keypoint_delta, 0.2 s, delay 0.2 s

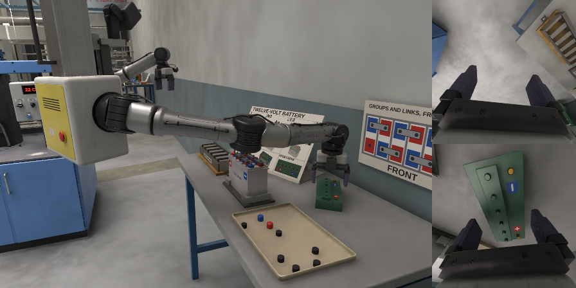R 395 406 926, 0 100 0, 94 0 -35, 94. L -280 110 1538, 0 100 0, 74 0 -68, 94. Base. Camera 477, -1 27 96, 100 3 0

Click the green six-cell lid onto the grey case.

R501540500 L500500500 B500500500
